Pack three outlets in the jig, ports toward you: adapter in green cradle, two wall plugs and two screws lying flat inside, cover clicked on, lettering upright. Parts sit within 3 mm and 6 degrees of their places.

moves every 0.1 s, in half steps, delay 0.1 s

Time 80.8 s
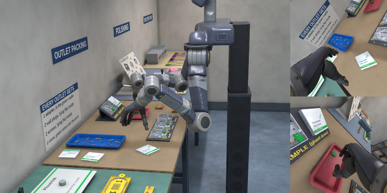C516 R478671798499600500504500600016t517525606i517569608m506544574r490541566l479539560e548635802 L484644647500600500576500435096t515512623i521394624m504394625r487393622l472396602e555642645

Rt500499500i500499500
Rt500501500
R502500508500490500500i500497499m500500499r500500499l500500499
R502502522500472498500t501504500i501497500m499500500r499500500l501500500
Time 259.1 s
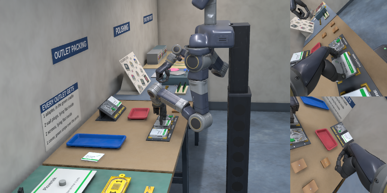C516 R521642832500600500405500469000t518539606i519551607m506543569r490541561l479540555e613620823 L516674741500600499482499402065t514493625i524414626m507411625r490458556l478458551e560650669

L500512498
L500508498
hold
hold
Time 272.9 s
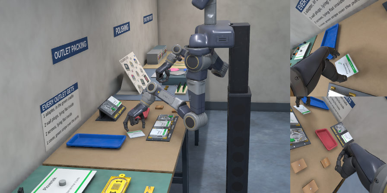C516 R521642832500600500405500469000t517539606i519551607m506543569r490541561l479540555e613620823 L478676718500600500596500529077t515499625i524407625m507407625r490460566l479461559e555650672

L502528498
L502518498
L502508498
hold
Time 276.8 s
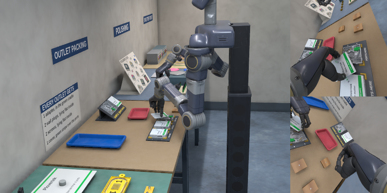C516 R521642832500600500405500469000t517539606i519551607m506543569r490541561l479540555e613620823 L514668762500600500520500402065t514492625i523414626m506410625r490457556l478458551e552650674

L544518551500558500500
L525536524502530498500
L509528506502512498500
hold
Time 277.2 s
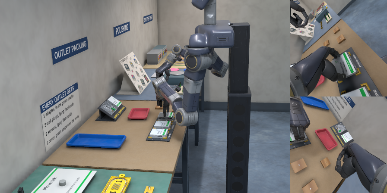C516 R521642832500600500405500469000t517539606i519551607m506543569r490541561l479540555e613620823 L523673772500600500482500402065t514492625i523414626m506410625r490457556l478458551e545648681

hold
hold
L502506500
L502512500
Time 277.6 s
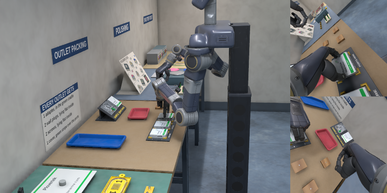C516 R521642832500600500405500469000t517539606i519551607m506543569r490541561l479540555e613620823 L522674772500600500482500402065t514492625i523414626m506410625r490457556l478458551e545648681

L504510499
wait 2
L502502498
L502504498
L502508498
L502514498
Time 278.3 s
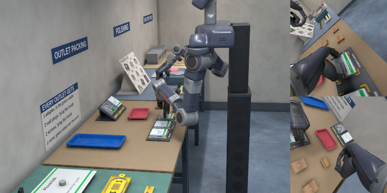C516 R521642832500600500405500469000t517539606i519551607m506543569r490541561l479540555e613620823 L523675772500600500482500402065t514493625i523414626m506411625r490457556l478458551e545648681

L502520498
L502526498
L502530498
L501534496
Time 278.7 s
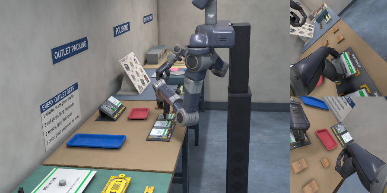C516 R521642832499600500405500469000t517539606i519551607m506543569r490541561l479540555e613620823 L523675772500600501482501402066t514494625i523415626m506412625r490457556l478458551e545648681

hold
hold
L501526494
L501518494
L501510494
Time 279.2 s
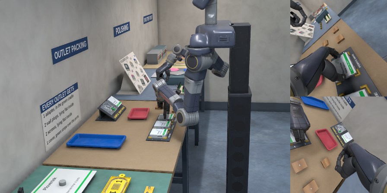C516 R521642832499600500405500469000t517539606i519551607m506543569r490541561l479540555e613620823 L523675773500600501482501402065t514494625i523416626m506412625r490457556l478458551e545648681

L501504496
L501502496498500500500
hold
hold
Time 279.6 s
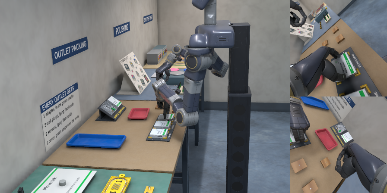C516 R521642832500600500405500469000t517539606i519551607m506543569r490541561l479540555e613620823 L523675772500600501482501402065t514494625i523415626m506412625r490457556l478458551e545648681

hold
hold
hold
hold
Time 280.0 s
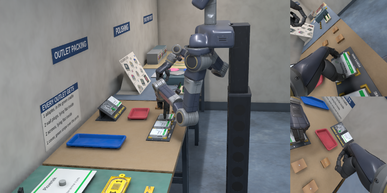C516 R521642832500600500405500469000t517539606i519551607m506543569r490541561l479540555e613620823 L523675772500600501482501402065t514494625i523415626m506411625r490457556l478458551e545648681

hold
hold
hold
hold
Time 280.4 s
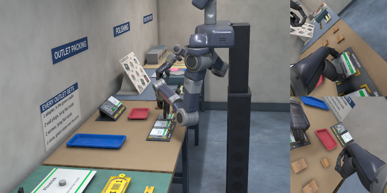C516 R521642832500600500405500469000t517539606i519551607m506543569r490541561l479540555e613620823 L523675772500600501482501402065t514494625i523415626m506411625r490457556l478458551e545648681

hold
hold
hold
hold
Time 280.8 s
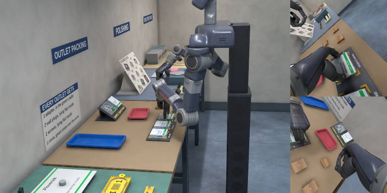C516 R521642832500600500405500469000t517539606i519551607m506543569r490541561l479540555e613620823 L523675772500600501482501402065t514494625i523415626m506411625r490457556l478458551e545648681

hold
hold
Lt502474497i499510499m500512498
Lt502485500i500504500m500506500r500502502l500500501
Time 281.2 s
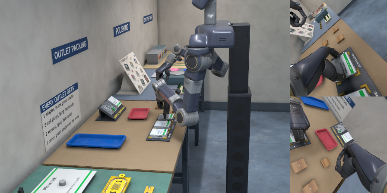C516 R521642832500600500405500469000t517539606i519551607m506543569r490541561l479540555e613620823 L523675772500600501482501402065t514494625i523415626m506411625r490457556l478458551e545648681

Lt501500500i500496500m500499500r500501504l500501504
Lt501506499i500493499m500496500r500501506l501502505
Lt501507499i500492499m500495500r500501504
Lt501507499i501493499r500500502l500500502
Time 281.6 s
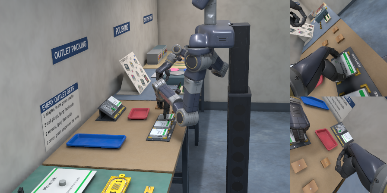C516 R521642832500600500405500469000t517539606i519551607m506543569r490541561l479540555e613620823 L523675772500600501482501402067t514494625i523412626m506410625r490458560l478460555e545648681

Lt501506500r500500502l500500502
Li500500501r500500502
L501486496m500501500r500500502
L501456494i500502500r500500502l501500501
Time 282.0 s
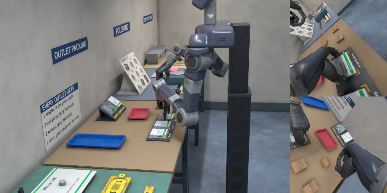C516 R521642832500600500405500469000t517539606i519551607m506543569r490541561l479540555e613620823 L523675772500600500482500402081t515502624i524406625m507406625r490459564l478460558e545648681

L493442475500494500500t500498500
L479458433500482500500t500497500r500501501
L469476400500474500500l500501501
L464484387500472500500
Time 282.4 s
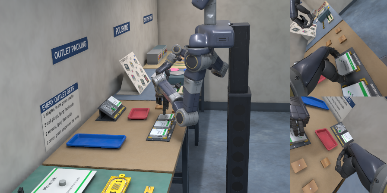C516 R521642832500600500405500469000t517539606i519551607m506543569r490541561l479540555e613620823 L520666765500600500488500401078t515501624i524408625m507407625r490459566l479460559e546649679

L464486385500472500500
L464486385500472500500
L464488387498472500500
L464488387498472500500
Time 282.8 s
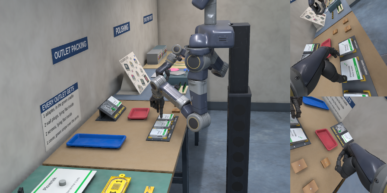C516 R521642832500600500405500469000t517539606i519551607m506543569r490541561l479540555e613620823 L512663741500600501510501400077t515499624i524407625m507407625r490460566l478461560e560650669

L464486385498472500500
L464486385500472500500
L464488385500472500500
Rt500501499 L464488385498472500500
